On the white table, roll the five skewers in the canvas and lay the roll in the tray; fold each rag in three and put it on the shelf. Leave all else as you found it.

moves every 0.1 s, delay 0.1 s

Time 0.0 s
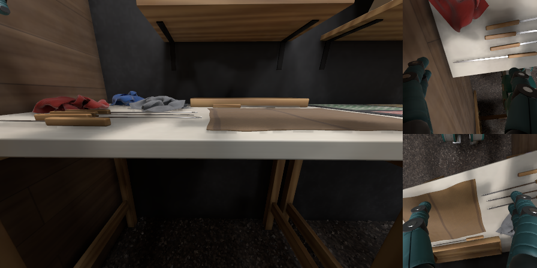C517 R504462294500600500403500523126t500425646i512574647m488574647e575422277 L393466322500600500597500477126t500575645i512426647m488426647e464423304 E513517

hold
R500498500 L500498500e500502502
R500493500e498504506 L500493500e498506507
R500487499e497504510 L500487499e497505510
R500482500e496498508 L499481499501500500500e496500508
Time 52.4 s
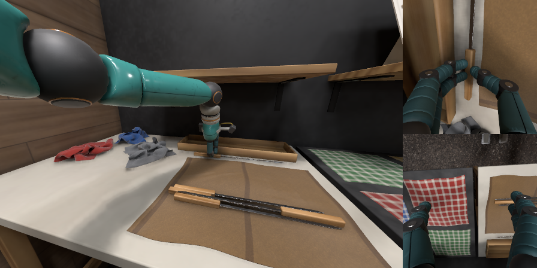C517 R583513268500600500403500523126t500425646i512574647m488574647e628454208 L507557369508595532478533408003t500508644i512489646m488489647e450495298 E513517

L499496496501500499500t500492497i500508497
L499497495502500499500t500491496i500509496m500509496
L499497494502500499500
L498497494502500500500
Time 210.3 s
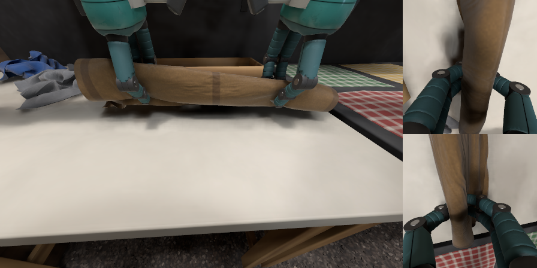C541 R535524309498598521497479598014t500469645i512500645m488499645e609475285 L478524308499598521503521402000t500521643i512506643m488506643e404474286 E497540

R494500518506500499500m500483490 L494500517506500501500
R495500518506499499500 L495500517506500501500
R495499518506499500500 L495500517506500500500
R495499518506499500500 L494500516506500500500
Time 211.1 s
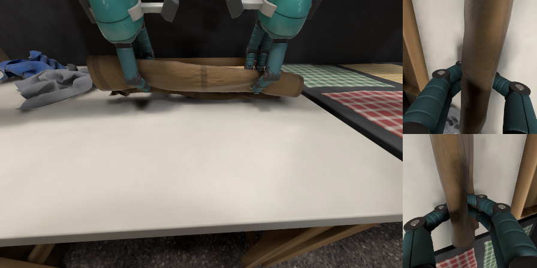C541 R530523326498592538496462592014t500468645i512499645m488499645e604476289 L473524323498592538504538408000t500520643i512506643m488506643e401473284 E497540

R495497517507500500500 L495497517507500501500
R495496518507500500500 L494497517507500500500
R495497518506499500500 L494497516506500500500
R495497518506499500500 L494497516506500500500
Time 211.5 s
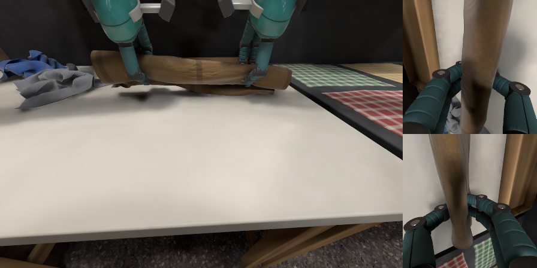C541 R528522333498589546496454589014t500468645i512499645m488499645e602476290 L471523330498589546504546411000t500520643i512506643m488506643e400472283 E497540

R495496517507500500500 L495497517507500500500
R495496517507500500500 L494497516507500500500
R495497517506500500500 L494497516507500500500
R496497517506500500500e495498503 L495497517506500501500
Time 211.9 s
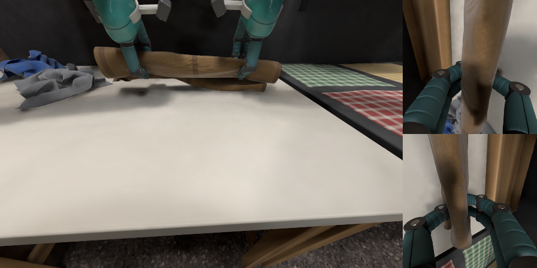C541 R525520342497583556496444583014t500468645i512499645m488499645e600477291 L468521338497583556504556417000t500520643i512506643m488506643e398473283 E497540

R496496518506500500500e496497503 L495496517506500501500
R496495518506500500500 L495495517506500500500
R496495518505500500500 L495496517505500500500
R496496517505500500500 L495496517505500500500e500496500
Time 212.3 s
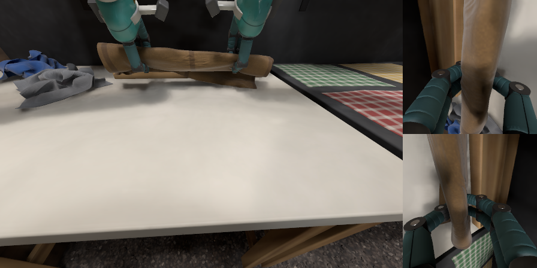C541 R523518349497579562496438579013t500468645i512499645m488499645e597476293 L467520345497579562504562421000t500520643i512506643m488506643e398473282 E497540

R497497513504500500500 L496496513504501500500
R499498508502500500500 L498497508503501500500
R500499504501500500500 L499499504
hold
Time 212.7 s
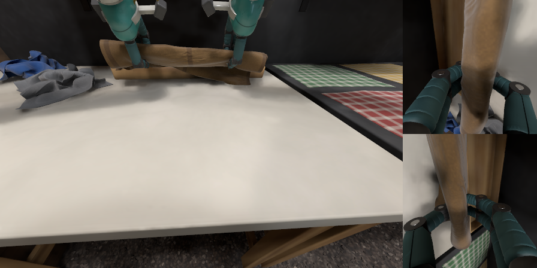C541 R522517354497576565496435576013t500468645i512499645m488499645e596476293 L466519350497575566504566425000t500520643i512506643m488506643e398472282 E497540

hold
hold
hold
hold
R500499502 L499500501
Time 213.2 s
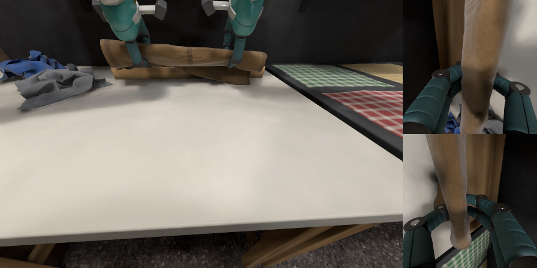C541 R522517354497575566496434575013t500468645i512499645m488499645e596476293 L466519351497575566504566425000t500520643i512506643m488506643e398472282 E497540

R500498504501500500500 L499499504501500501500
R500497508 L499499508
R500497511502500500500 L499498510501500500500
R500497512 L499498511502500500500
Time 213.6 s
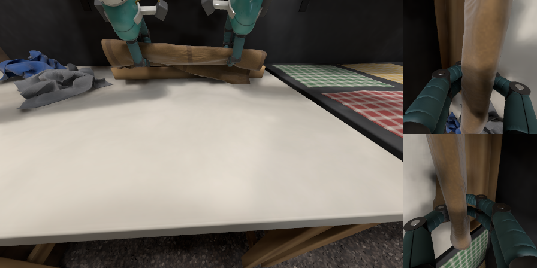C541 R522516357496574567497433574013t500468645i512499645m488499645e595476294 L465518354496574567504567426000t500520643i512506643m488506643e399472283 E497540

R500497512502500499500 L499498512
R500497513 L499499512501501500500
R500498513 L499499513501501500500
R500498513 L499499513
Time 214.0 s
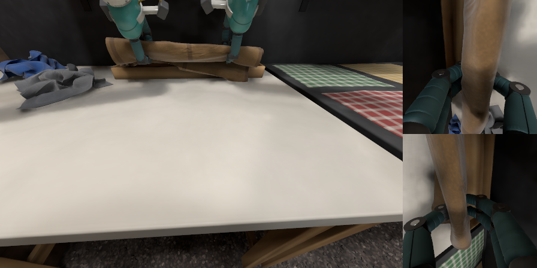C541 R521515363497573568496432573013t500468645i512499645m488499645e593476295 L465518359497573568504568427000t500520642i512506643m488506643e401473284 E497540

R500499513 L499499512
R500499513 L499500512
R500500513 L499500513
R500500513 L499499513
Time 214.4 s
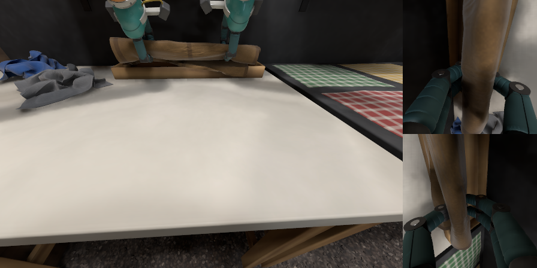C541 R521516369497573568496432573013t500468645i512499645m488499645e591476296 L465518365497573568504568427000t500520642i512506643m488506643e403473285 E497540

R500500513e496496503 L499500512
R500500513500500500500 L499501512e505497504
R500502512499500500500 L499501512499500500500
R500503512498500500500 L499501512498500500500
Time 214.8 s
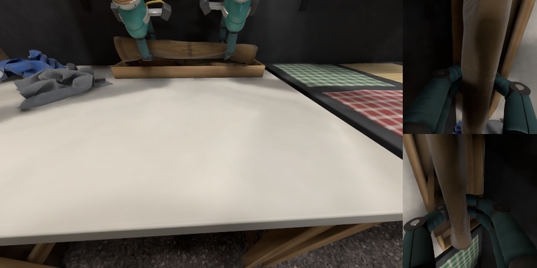C541 R521516374497574568496432573013t500468645i512499645m488499645e588475297 L464518370496574568504568427000t500520642i512506643m488506643e406472287 E497540

R501504512497500500500 L499504511497500500500
R500505512496500500500 L499504511496500500500
R500505512496500500500 L499505511496501500500
R500505512496500500500 L499505511497501500500
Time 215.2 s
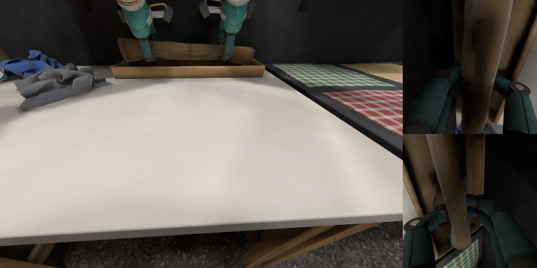C541 R521519379496578563496437578013t500468645i512499645m488499645e584475298 L464521376497578563503563423000t500520642i512506643m488506643e409472289 E497540

R500505511496500499500 L499504511496500499500
R501506511496500499500 L499504511495500499500
R500506512495500500500 L499505512495500500500
R500506512495500500500 L498506511495500500500
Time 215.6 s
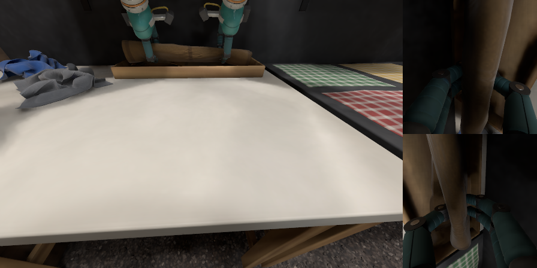C541 R520522384497582557496443582013t500468645i512499645m488499645e579475300 L464523380497582557504557418000t500520642i512506643m488506643e415472291 E497540

R500506510495500499500 L498505510495500500500
R501506509494500499500 L499504509495500500500
R501505508494500499500 L499504508494501500500
R501504506495500499500 L499503506495501500500
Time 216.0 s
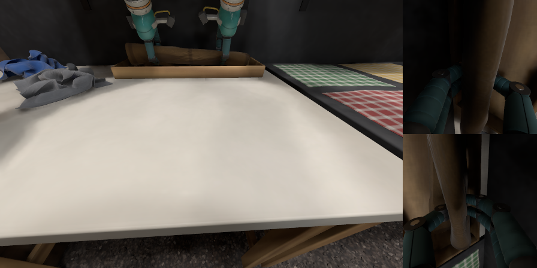C541 R520524387497586550496450586013t500468645i512499645m488499645e572474301 L464526384497586550504550414000t500520642i512506643m488506643e421472293 E497540

R501503504 L499502503497500499500
R501501502499500500500 L499500501
hold
hold
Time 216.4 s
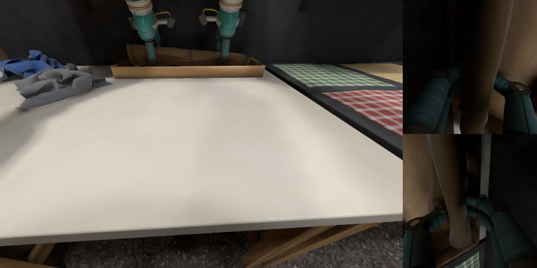C541 R520525388497587549496451587013t500468645i512499645m488499645e569474301 L464526384498587549505549413000t500520642i512506643m488506643e423472294 E497540

R501500500499500499500 L499500500
R501501500 L499501500499500500500
R501502500 L499501500
R502502500499500500500 L500500500499500500500
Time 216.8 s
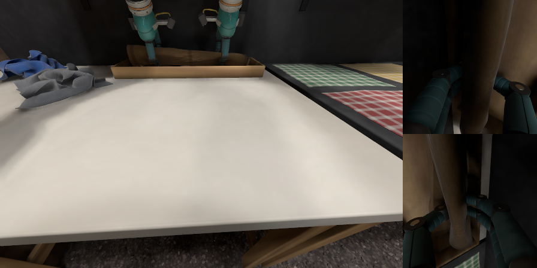C541 R520526388497588548496452588013t500468645i512499645m488499645e569474301 L464527384498588548505548412000t500520642i512506643m488506643e424472294 E497540

hold
R501500500
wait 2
R501500499t500523493i500487493m500487492 L499500499t500486495i500508495m500508495
Rt500514497i500505499m500504499 L499499498t500496499i500491501m500490501
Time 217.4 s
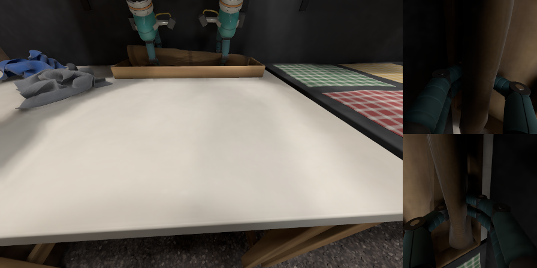C541 R520526388497588547496453588014t500468645i512499645m488499645e569474301 L464527384497588547505547412000t500520642i512506643m488506643e424472294 E497540

R501500499t500504500i500524501m500523501 Lt500507502i500471503m500470503
Rt500499501i500530501m500528501 Lt500512503i500466503m500465504
R500499499i500527501m500525500 L501499498t500514504i500470502m500471503
Ri500515501m500516500 Lt500510502m500485501
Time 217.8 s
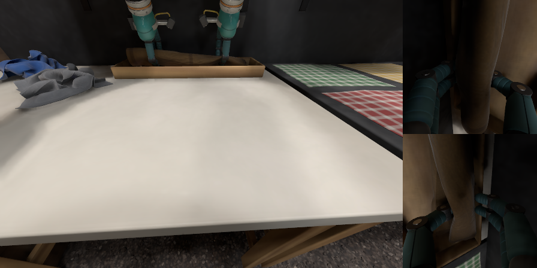C541 R521526387497588547496453588038t500470645i512525646m488524646e569474301 L464527384497588547505547412038t500530645i512475647m488475647e423472294 E497540

R500500498i500505500m500507500 L500499498t500506501i500493500
Lt500503500i500499500
R500500499 L501500499
L501500499
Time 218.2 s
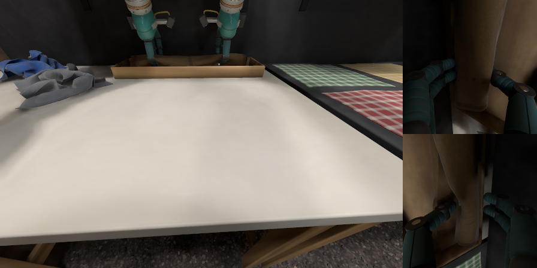C541 R520526387497588547496453588045t500468646i512530646m488530646e570474301 L463527383497588547505547412048t500534646i512469647m488470647e422472294 E497540

R500500499 L501500498t500500499
R500500499 Lt500499500
R500500499 L500499499m500502500
R500500499 L500499499t500495499i500503499m500504499
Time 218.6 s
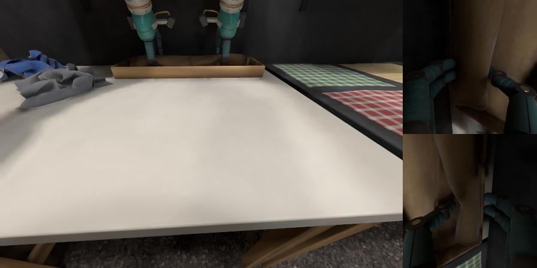C541 R520526386497588547496453588045t500468646i512530646m488530646e570474301 L464526382498588547505547412047t500533646i512469647m488470647e422472294 E497540

R500500499 L500499498t500492498i500506499m500507498
R500500499 Lt500492498i500506499
R500499499 L500499499t500496500m500504500
R500500499 L500499499i500502500
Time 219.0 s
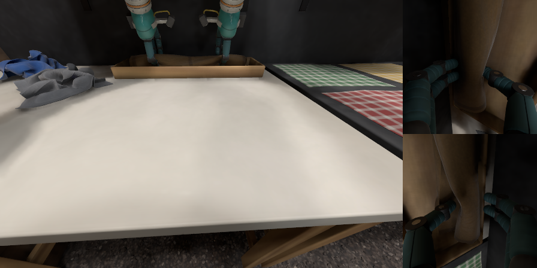C541 R520526386497588547496453588045t500468646i512530646m488530646e571474301 L464526382498588547504547412035t500526644i512474646m488476645e421472293 E497540

R500500498 L500499499
L500500498
hold
R500500499 L500500499t500501500
